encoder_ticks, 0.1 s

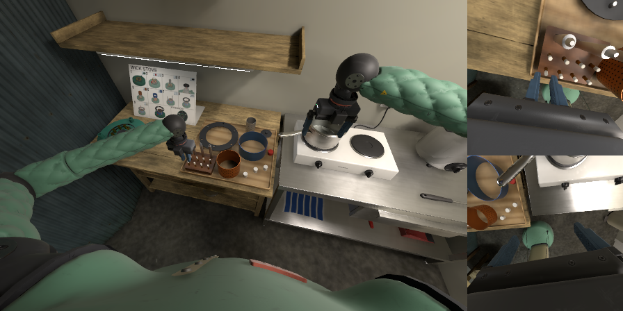R joints 71 61 -71 130 -95 98 -113, 587 -259 1124, 0 0 -100, 0 -100 0, 110. L joints 36 55 -56 120 59 -92 48, 603 275 886, 0 0 -100, -14 -99 0, 20. Torso joints 805. Base. Camera 136 6 1556, 60 5 -80, 9 -100 0
2859,2746,1242,3529,962,3158,762,110,2463,2676,1406,3414,2721,1003,2590,20,805,0,0,2048

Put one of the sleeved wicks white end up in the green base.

2859,2746,1242,3529,962,3158,762,110,2462,2676,1405,3412,2720,1004,2588,20,805,0,0,2048
